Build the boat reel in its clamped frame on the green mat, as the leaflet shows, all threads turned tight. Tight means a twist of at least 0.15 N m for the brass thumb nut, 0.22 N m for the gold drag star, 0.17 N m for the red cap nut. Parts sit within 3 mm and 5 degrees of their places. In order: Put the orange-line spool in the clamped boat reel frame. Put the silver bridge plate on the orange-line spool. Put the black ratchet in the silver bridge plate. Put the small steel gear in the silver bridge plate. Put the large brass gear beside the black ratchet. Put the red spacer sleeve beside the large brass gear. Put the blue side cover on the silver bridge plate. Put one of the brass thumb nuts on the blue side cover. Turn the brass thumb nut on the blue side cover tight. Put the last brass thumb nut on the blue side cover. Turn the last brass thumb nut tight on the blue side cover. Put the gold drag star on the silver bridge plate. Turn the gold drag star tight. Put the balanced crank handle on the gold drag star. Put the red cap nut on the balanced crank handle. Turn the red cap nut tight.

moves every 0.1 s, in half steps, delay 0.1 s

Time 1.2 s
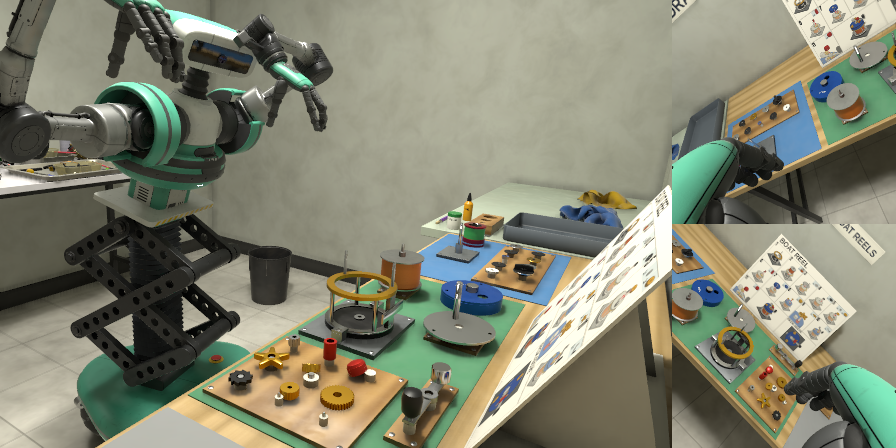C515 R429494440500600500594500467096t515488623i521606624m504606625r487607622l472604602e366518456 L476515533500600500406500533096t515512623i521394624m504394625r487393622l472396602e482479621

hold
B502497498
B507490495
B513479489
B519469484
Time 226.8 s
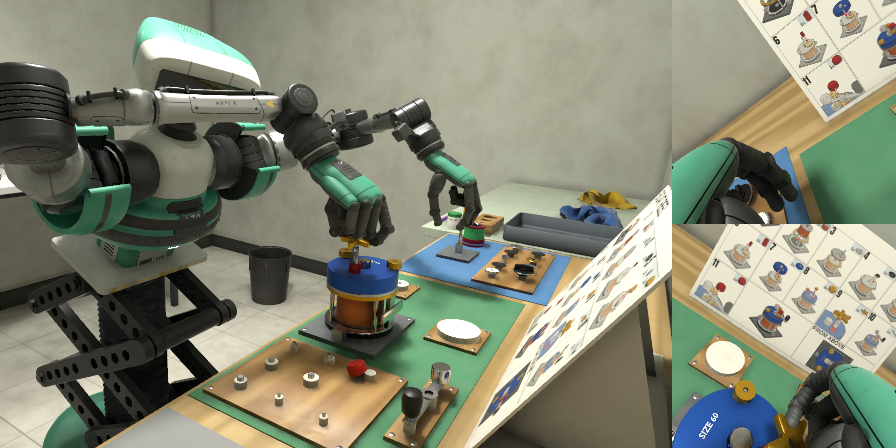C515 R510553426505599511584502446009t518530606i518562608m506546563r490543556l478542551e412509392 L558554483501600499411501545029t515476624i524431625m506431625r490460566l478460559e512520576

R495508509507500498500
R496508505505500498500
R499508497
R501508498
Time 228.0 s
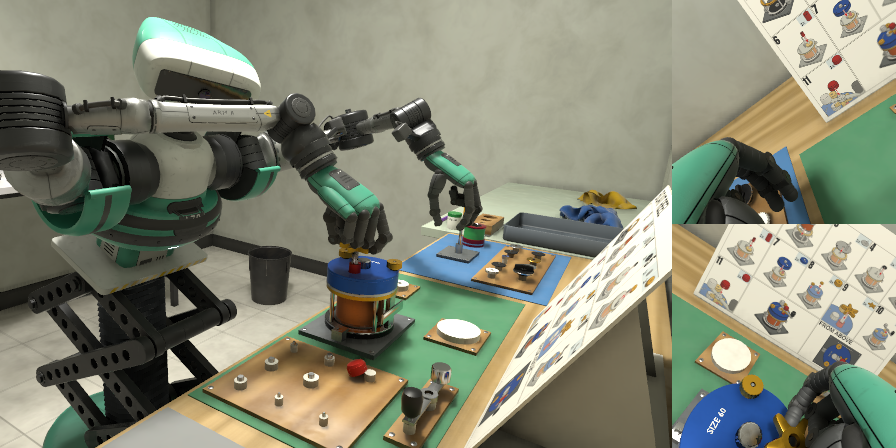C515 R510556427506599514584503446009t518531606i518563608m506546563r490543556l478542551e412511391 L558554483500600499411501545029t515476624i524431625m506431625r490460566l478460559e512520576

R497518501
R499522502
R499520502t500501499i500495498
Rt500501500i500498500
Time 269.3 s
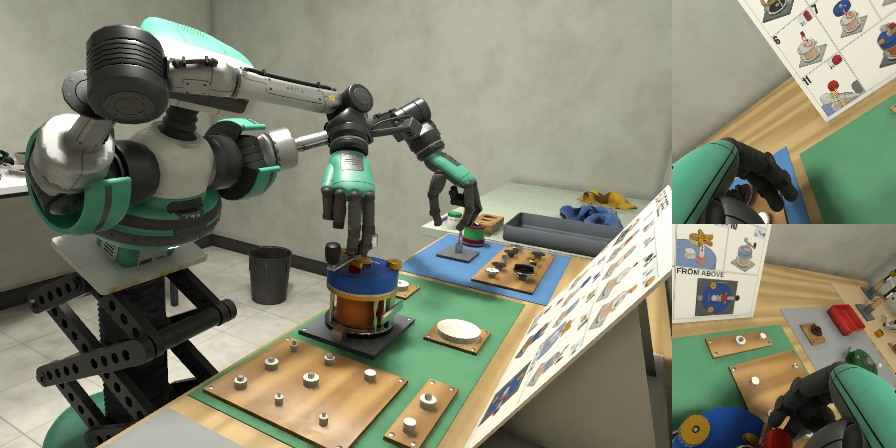C515 R509552426501600501503501400026t513525624i525566625m506566626r490543556l478542551e432497414 L558554483501600499411501545029t515476624i524431625m506431625r490460566l478460559e512520576

R499492497500396500500m500502500
R496496500501384498500r500499503l500499503e418522424
R497498501503382499500t501500500r500498503l501498503
R499498502500382500500r500498503
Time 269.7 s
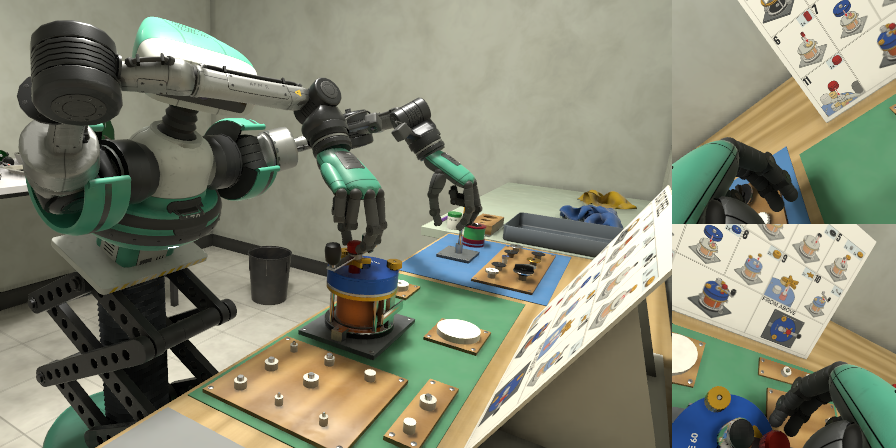C515 R509551426500600501565501424027t514526624i524567625m506568625r490541561l479540555e419498402 L558554483501600499411501545029t515476624i524431625m506431625r490460566l478460559e512520576

R500500500501386498500t501504500i500496500m500495499r500499505l500500504e450556447
R498500499501394498500m500495499
R499498497501412496500t500504500m500495500l500501502
R501500498503452499500t500501500i500501500m501500500
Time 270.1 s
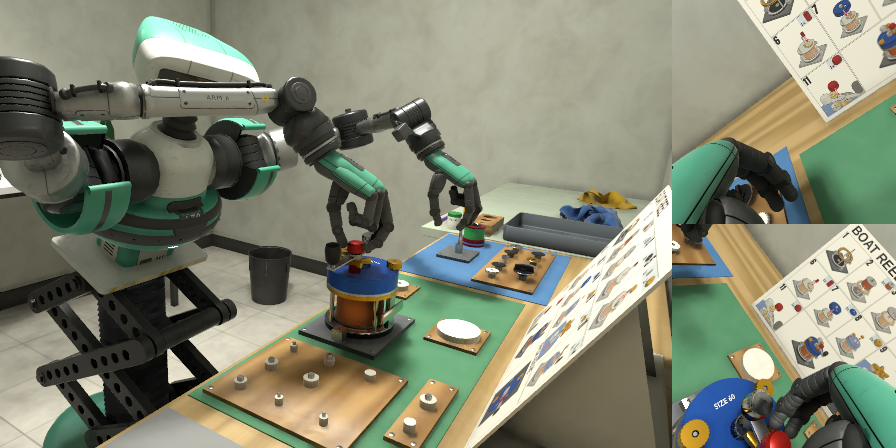C515 R509551426499600501600501498022t515528624i524564625m506565625r490540566l478539559e409510390 L558554483501600499411501545029t515476624i524431625m506431625r490460566l478460559e512520576

R501500498502502501500t501515495i499494498m500494497r500501498l501500499
R500498500500554500500t503528489i498488495m500488494r500500497l500500497e499470513
R499498502500588500500t504534485i497484494m499485493l501500497
R501498503500604500500r500500497e529440541
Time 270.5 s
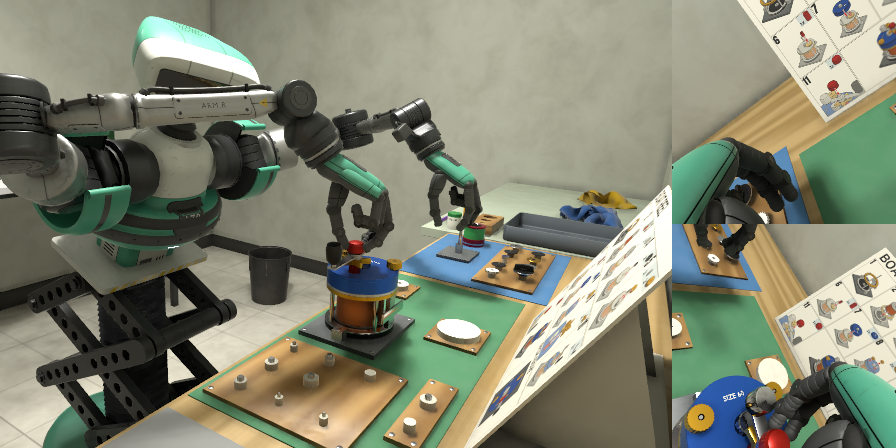C515 R509551426500600501600500501017t515531624i524563625m506563624r490540565l479539559e408511390 L558554483500600499411501545029t515476624i524431625m506431625r490460566l478460559e512520576

R502498501500612500500i497484495m499485494r500500497l501501498
R502496501498614499500r500500497l500500498e562446567
R503498499498614499500t505531487r500500497l500500498
R501498496499614502500t505528489i498486495m500487495r500500497l500500498e576472576
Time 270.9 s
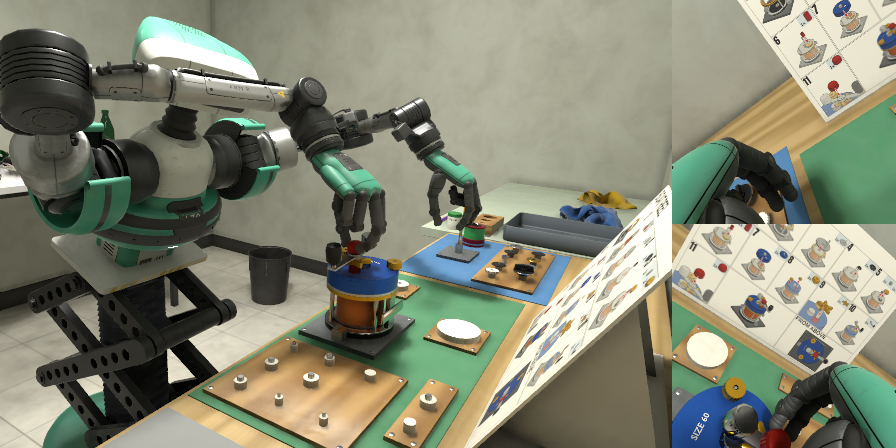C515 R509551426500600502571502429016t514531623i523563625m506563624r490540561l479540555e417499400 L558554483501600499411501545029t515476624i524431625m506431625r490460566l478460559e512520576

R501498498499608502500t503520493i499490497m500491497
R501498498497572501500t501507498i500497499m500497499r500500501l500500501
R501498498498524499500t500500499i500501500m500501500
R499498497500462500500t500499500i499502500m500502500e474496479
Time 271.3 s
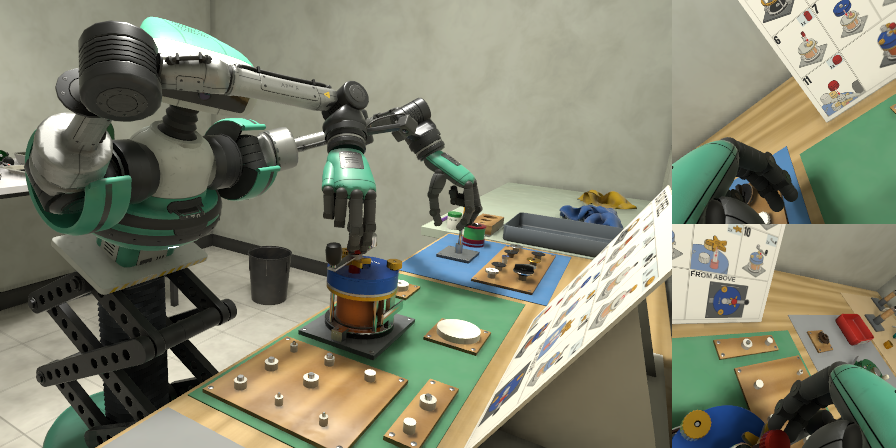C515 R509551426500600502507502400017t514530624i524562625m506562625r491540559l479540554e431496413 L558554483500600499411501545029t515476624i524431625m506431625r490460566l478460559e512520576

R498498499500410500500t501500500i499503500m500502500
R498498499500388500500t500499500i500503500m500502500e425516427
R500498500501384498500m500502500
R499500502501382498500i500501500e428546430
